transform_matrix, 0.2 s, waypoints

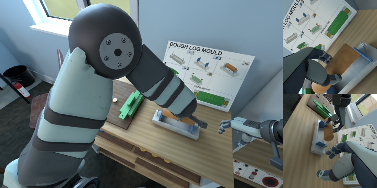R 439 -178 958, 0 1 -100, 53 85 1, 44, tips 12 11 104, 20 67 105, 5 67 105, -9 34 56. L 487 5 920, 1 0 -100, -100 2 -1, 33, tips 12 -16 104, 20 -62 105, 5 -62 105, -8 -36 47. Base. Head 24 47. Camera 127 31 1400, 62 28 -73, 41 -91 0
right matrix: -0.850 0.527 0.004 0.439 0.527 0.850 0.007 -0.178 0.000 0.008 -1.000 0.958; gripper: 0.044; thumb: 0.012 0.011 0.104; index: 0.020 0.067 0.105; middle: 0.005 0.067 0.105; ring: -0.009 0.034 0.056
left matrix: -0.024 -1.000 0.009 0.487 -1.000 0.024 -0.003 0.005 0.003 -0.009 -1.000 0.920; gripper: 0.033; thumb: 0.012 -0.016 0.104; index: 0.020 -0.062 0.105; middle: 0.005 -0.062 0.105; ring: -0.008 -0.036 0.047
base: 0.000 0.000 0.000
head: 0.427 0.819

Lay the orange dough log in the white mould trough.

right matrix: -0.850 0.527 0.004 0.438 0.527 0.850 0.007 -0.177 0.000 0.008 -1.000 0.958; thumb: 0.013 0.011 0.104; index: 0.020 0.068 0.105; ring: -0.009 0.035 0.055
left matrix: -0.024 -1.000 0.009 0.487 -1.000 0.024 0.018 0.006 -0.018 -0.008 -1.000 0.916; gripper: 0.018; thumb: 0.012 -0.027 0.102; index: 0.019 -0.057 0.104; middle: 0.005 -0.055 0.104; ring: -0.008 -0.037 0.047
